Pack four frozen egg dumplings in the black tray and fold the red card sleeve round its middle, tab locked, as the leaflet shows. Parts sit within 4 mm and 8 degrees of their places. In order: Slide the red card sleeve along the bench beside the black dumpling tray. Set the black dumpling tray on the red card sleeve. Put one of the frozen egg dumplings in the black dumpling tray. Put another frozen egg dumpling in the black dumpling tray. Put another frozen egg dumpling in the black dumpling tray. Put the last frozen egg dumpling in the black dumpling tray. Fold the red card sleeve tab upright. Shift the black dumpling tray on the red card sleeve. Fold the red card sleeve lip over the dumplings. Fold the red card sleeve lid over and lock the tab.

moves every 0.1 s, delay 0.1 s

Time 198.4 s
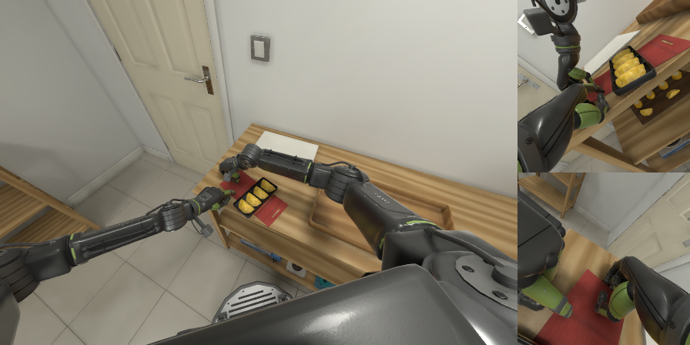C550 R470648364499600501418499557007t517531605i518562607m507543574r490540566l478539560e559590316 L467650334517595525448531420000t532422594i528390621m505460564r490462559l478462554e388585260 E486550

R501502496501499502500
R501500496503499503500i500495496
R501499496503500504500t502495503
R501500496502500504500t502495503i500496496 Li495506502
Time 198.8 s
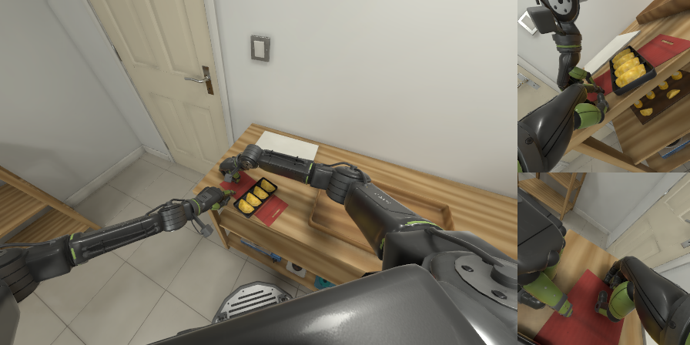C550 R471647364496600503418495557007t517531605i518562607m507543574r490540566l478539560e561591316 L467650334517595525448531420000t532422594i529390622m505460564r490462559l478462554e387585260 E486550

R502501495
R503502495t502495503i500497497
R504503495t502495503 Li495507502
R504503495499500498500
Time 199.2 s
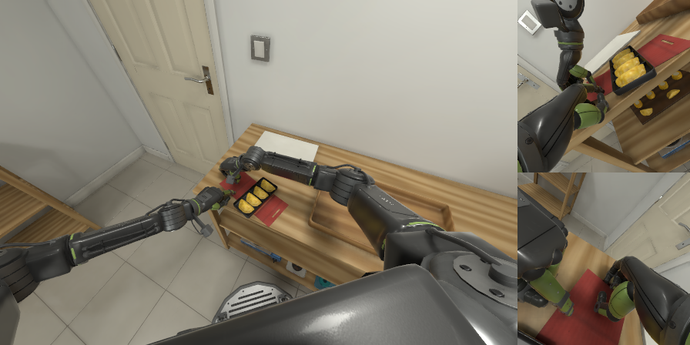C550 R471646363493600504418492557009t518530606i518564607m507543574r490540566l478539560e563592315 L467650334517595525448531420000t532422594i529390621m505460564r490462559l478462554e388585260 E486550

R503504495498500497500
R502505496498499496500t500496502
R502506497498499497500t500496501
R501505497498500497500
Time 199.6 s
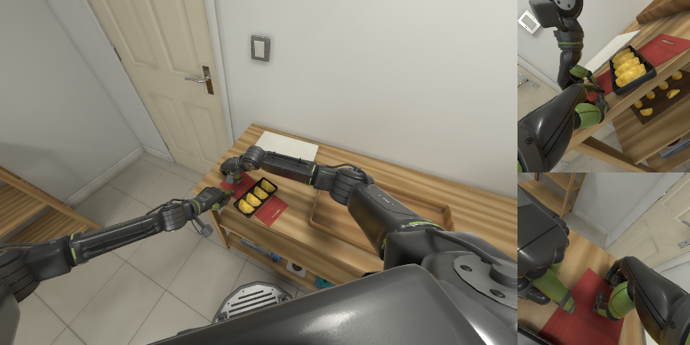C550 R472647363497600502418496557011t519529606i517566608m507543574r490540566l478539560e561591316 L467650334517595525448531420000t532422594i529390621m505460564r490462559l478462554e388585260 E486550

R501504497i501492497
R501503498t499497502
Ri501491497
Rt499498501
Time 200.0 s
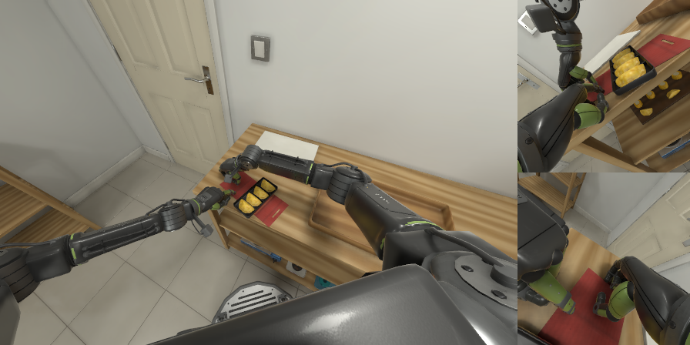C550 R471648363499600501418499557012t519527606i517566608m507543574r490540566l478539560e560591316 L467650334517595525448531420000t532422594i529390621m505460564r490462559l478462554e388585260 E486550

Li494508503
hold
Rt498499500i501492496
R501499497500499501500
R500494498e503495503
R500488498498500498500t499501500i501492496
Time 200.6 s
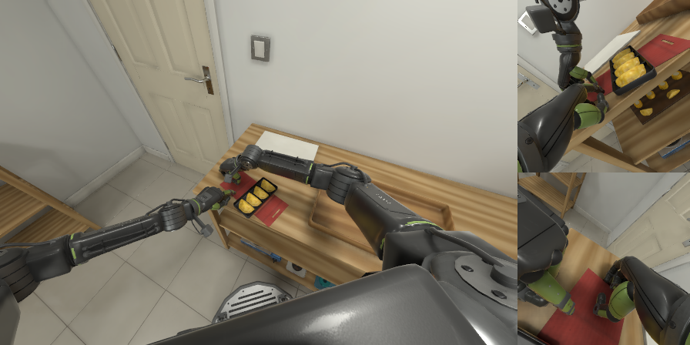C550 R471647363498600501418498557013t517526606i517565608m507543574r490540566l478539560e560590316 L467650334517595525448531420000t532422594i529390621m505460564r490462559l478462554e388585260 E486550

R498484499496500494500t501502500
R494483502495499492500t501503500
R490483505495499492500
R488487508496500494500i499499499
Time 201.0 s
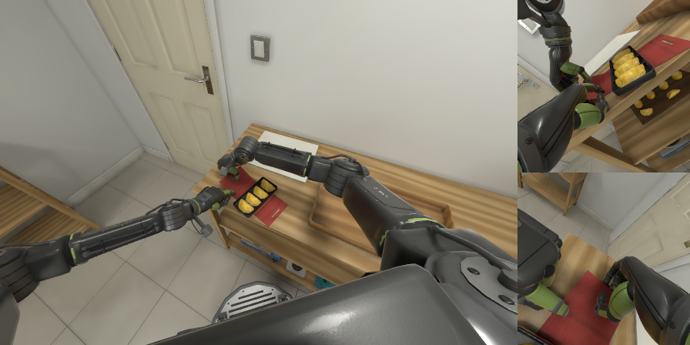C550 R469641364506600496418508556007t517529606i519558605m507543574r490540566l478539560e553584320 L467650334517595526448531420000t532422594i528389621m505460564r490462559l478462554e387585261 E486550

R488491509497500496500i499504502 Li496509503
R493495505499500497500i499506503 Li497509503
R498497501500500499500i499506503
L497507500i497510503
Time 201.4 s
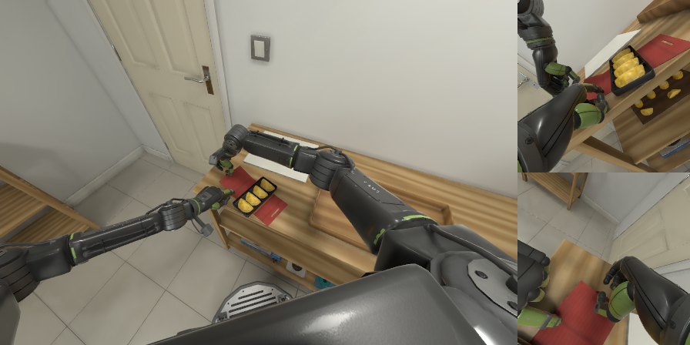C550 R466638366512599492418515556008t518530606i518562607m507543574r490540566l478539560e547581321 L467650334517595525448531420000t532422594i527389621m505460564r490462559l478462554e388585260 E486550

Li497510503
R502500500500501500500 Li498510503
R507503499498507497500
R512507499496513495500
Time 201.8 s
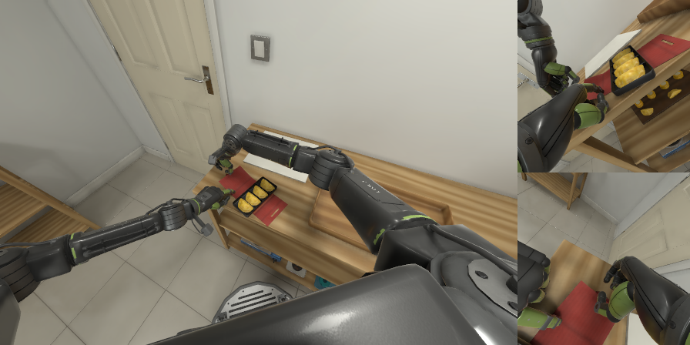C550 R466638366512599491420515558009t518530606i518564608m507543574r490540566l478539560e547581321 L467650335517595526449531420000t532422594i528389621m505460564r490462559l478462554e388585260 E486550

R509509500497510497500 L497507499
R504511500
R502509498 Li498510503
R503506496 Li498511503
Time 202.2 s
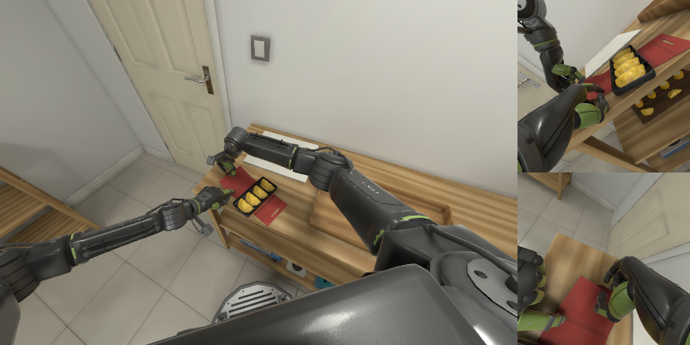C550 R469642366515598486427520566009t518530606i518564608m507543574r490540566l478539560e547583320 L467650335517595526449531420000t532422594i528389621m505460564r490462559l478462554e388585260 E486550

R505502496
R505501496501500500500
R504501497504500504500 Li497511504
R502501498507500508500 Li497512504
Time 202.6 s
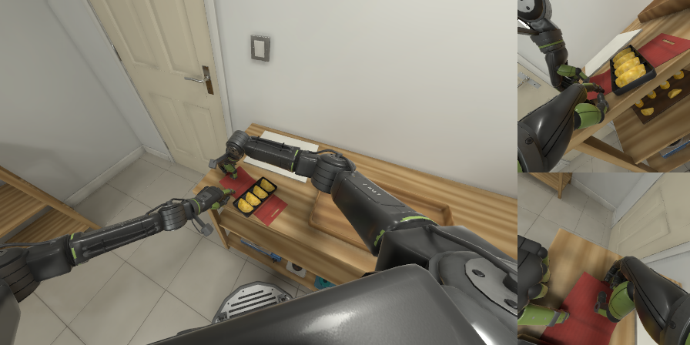C550 R471643364515598487427520566009t518530606i518564608m507543574r490540566l478539560e549583320 L467650335517595526449531420000t532422594i529390621m505460564r490462559l478462554e388585260 E486550

R502502499508500510500
R501503499509500510500
R500505500509500510500 L497508499
R500505499509500510500
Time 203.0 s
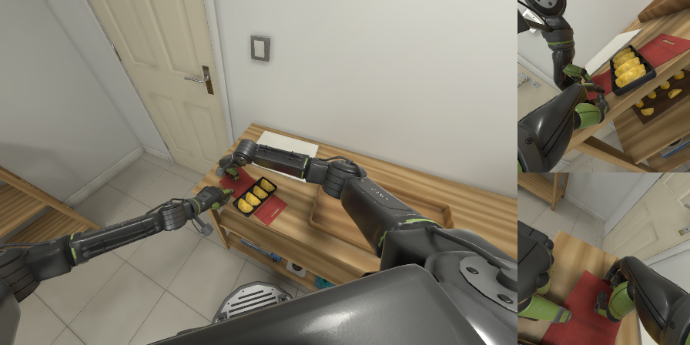C550 R471645365500600500426500567010t518530606i518565608m507543574r490540566l478539560e559589317 L466650335517595526449531420000t532422594i529390621m505460564r490462559l478462554e388585260 E486550

R501505498
R503504497t500499501
R504503496 Li497512504
R505502495499500499500i500498499
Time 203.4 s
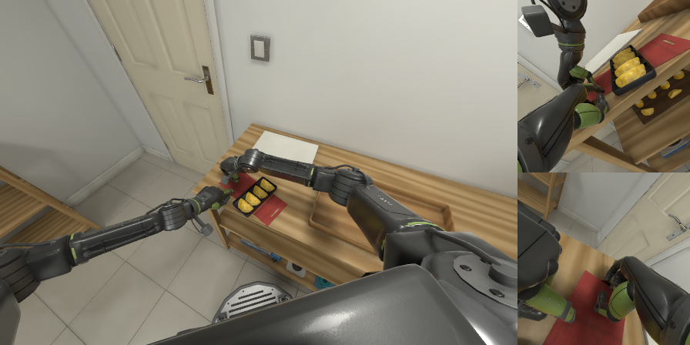C550 R471647364493600507426490567009t517531605i517566608m507543574r490540566l478539560e562592315 L466650335517595526449531420000t532422594i529390621m505460564r490462559l478462554e388585260 E486550

R506501495498500498500t500498502i500497499
R506501495i501495498 Li496513505
R506501495499500499500i501493497
R505501495i501491497
